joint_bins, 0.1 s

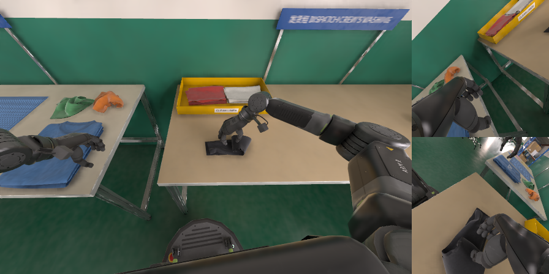R joints 72 49 -77 94 97 -67 -48, 465 -186 49, -1 -14 -99, 6 99 -14, 39, tips 15 20 124, 21 74 125, 4 74 125, -13 73 122, -28 76 110. L joints 37 88 -38 127 67 -55 32, 403 342 132, 0 0 -100, -98 21 0, 50, tips 15 -14 124, 21 -79 125, 4 -79 125, -13 -80 122, -27 -82 110. Torso joints 275. Base. Head -8 48. Camera 96 -10 560, 62 -9 -78, -14 -99 1

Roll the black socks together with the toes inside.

126 132 132 130 134 130 125 122 128 128 128 128 128 128 128 128 128 128 128 128 128 128 128 128 128 128 128 128 128 128 133 128 128 128 128 128 128 128 128 128 128 128 128 128 128 128 128 128 128 128 128 128
